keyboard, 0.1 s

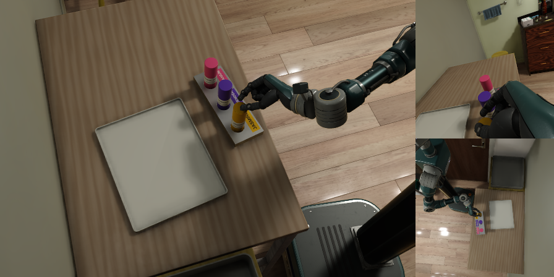R 111 932 590, -81 57 -13, -16 0 99, 4, tips 15 33 125, 16 60 125, 6 44 73, -10 40 65, -21 39 59. Camera 1896, 2 89 46, 100 -2 0

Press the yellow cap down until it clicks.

> d11 r8 w2 z16 thumb 0 -6 0 index 0 6 0
